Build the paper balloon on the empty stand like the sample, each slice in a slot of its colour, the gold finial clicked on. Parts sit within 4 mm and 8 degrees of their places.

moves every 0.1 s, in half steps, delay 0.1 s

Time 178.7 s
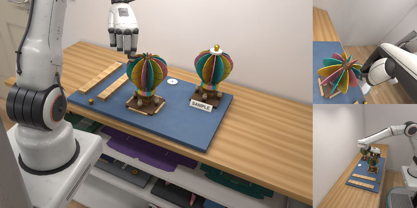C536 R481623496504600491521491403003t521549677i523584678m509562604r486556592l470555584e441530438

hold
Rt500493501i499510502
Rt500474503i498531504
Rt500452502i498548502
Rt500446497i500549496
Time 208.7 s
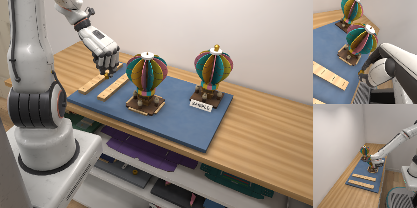C536 R459641500500600498589500455005t522547676i523583679m510564589r486561579l469559572e428523423

R575406504500534498500
R581412502500534498500
R589416500500534498500
R590426498498534499500
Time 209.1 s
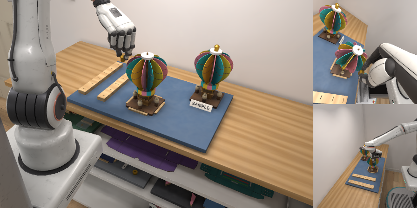C536 R476621501499600499575500434005t522547676i523583679m510564589r486561579l469559572e433523423

R590432498500532498500
R581446496500526498500
R564460494500520498500
R540476496500514498500
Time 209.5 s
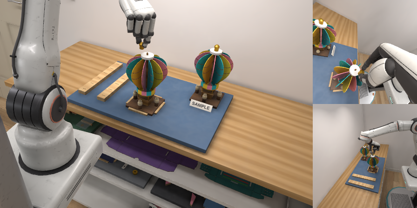C536 R493608501499600499559500419005t522547676i523583679m510564589r486561579l469559572e439525427

R522486498
R508494498500502498500
hold
hold
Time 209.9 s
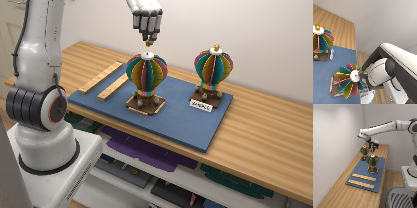C536 R498605501499600499555499416005t522547676i523583679m510564589r486561579l469559572e441526430

hold
hold
R501506498
R501516498
R500524498
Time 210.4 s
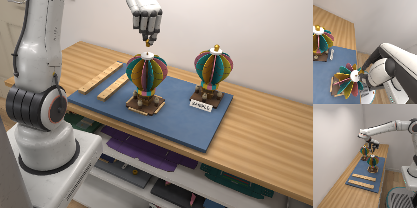C536 R498606501500600499555499416005t522547676i523583679m510564589r486561579l469559572e441526430

R500526498
R500520498
R500514498
R500508498
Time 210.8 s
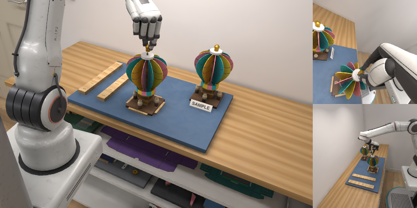C536 R498611501500600498555499416005t522547676i523583679m510564589r486561579l469559572e442527431

R499504496
R499504496
R501506498t503514496
R501504498
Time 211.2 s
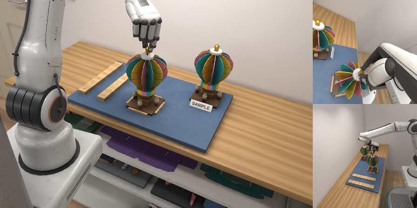C536 R498613501500600499555499416005t522547676i523583679m510564589r486561579l469559572e442527431

hold
hold
hold
hold
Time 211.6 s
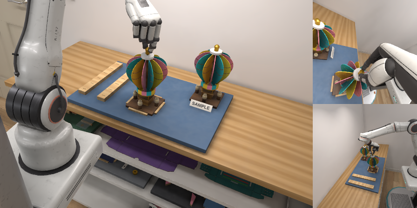C536 R498614501500600499555499416005t523547676i523583679m510564589r486561579l469559572e442527431

R500500498t503525492i504475490m500500501r499500501l501500501
R500504498t504538485i506462482
Rt505540483i507461480
R501504498t505538485i506462482r500500499
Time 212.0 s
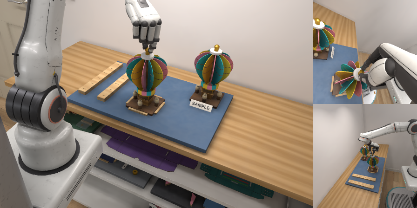C536 R498614501500600499555499416000t522551675i524578677m510564590r485561580l469559573e442527431

R500514498t504527490i504474488r500500499
R500524498t502518493i504481491m500500501r500500501
R500530498t502513495i503485494m500500502l501499501
R501536498t499498502i498502501m499498514r500497512l501496511
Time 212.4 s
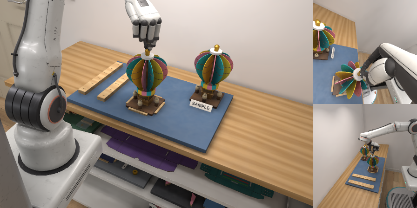C536 R498613501500600500555500416000t523559673i527574676m510564590r486560581l469559573e442527431

R502542500m499498512r500497510l501497509
R500546498m499499508
R499546494m500501500
Rm500500499r500500499l500500499
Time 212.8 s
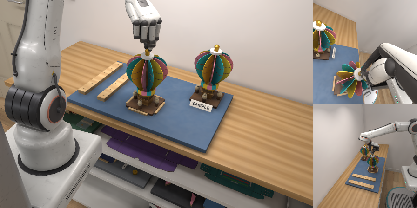C536 R498613501501600501555500417000t520560673i524577677m509562602r486558591l470556582e442527431

R499540494
R499532494m500500499
R500526494
R499520494
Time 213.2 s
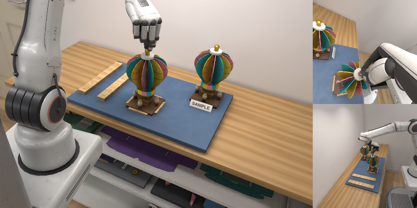C536 R498613501500600501555500417000t521560674i524577677m509562601r486557590l469556581e442527430

R499520494
Rt501497501
hold
R499520496
hold
R499516496r500500499
R499514496m500500499l501501499
R499512496
R499510496m500500498r500501498l501501498
R499508496m500500497
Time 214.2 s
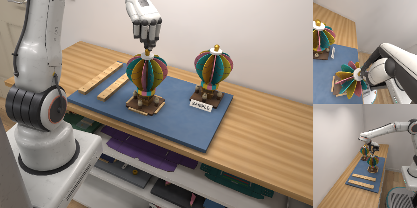C536 R498613501500600500555500417000t521558674i524577677m509562600r486557589l470557580e442527431

Rm500500497r500501497l500500498
R499508496t500499501i500498499m500500496r500501497l500501497
Rm500500496r500501496l500501497
Rm500500496r500501496l500501497
